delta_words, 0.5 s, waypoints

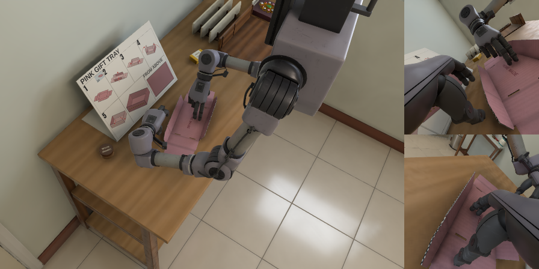R 90 1276 1006, 0 100 1, -30 1 -95, 93, tips 15 -7 124, 25 101 126, 5 100 125, -11 40 66, -27 38 60. L -70 1242 894, 13 88 45, -24 47 -85, 62, tips 15 -9 124, 24 -85 125, 5 -86 125, -11 -40 66, -27 -38 59. Base. Camera 1292, 6 82 56, 100 -7 0

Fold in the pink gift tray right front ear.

R right 1 down 9 away 1 tipaway 2 cw 1 tipright 1 open 1t500500500i500500500m500504504r500500499l500500500 L right 6 down 6 near 1 open 1t500500500i500500500m500500500r500500501l500500500
